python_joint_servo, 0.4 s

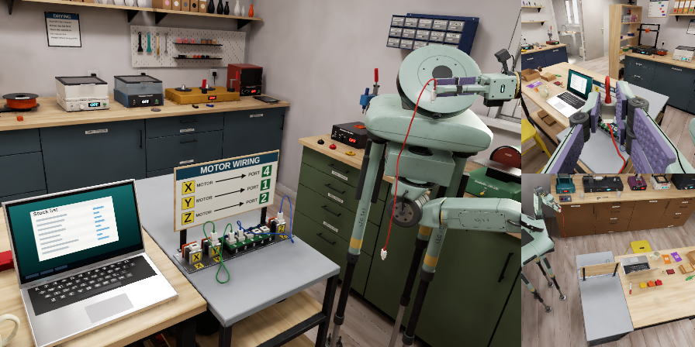R joints -67 103 11 95 26 79 2, 421 -22 575, 7 -98 -17, -100 -7 0, 17. Torso joints 619. Base. Camera 1481 -171 704, -89 -25 -38, -30 95 9
arm.servo_j([-1.168, 1.794, 0.194, 1.651, 0.462, 1.386, 0.042])
arm.gripper.move(0.017)
torso.move(0.619)
base.move(0.000, 0.000, 0.000)

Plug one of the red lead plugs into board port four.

arm.gripper.move(0.000)
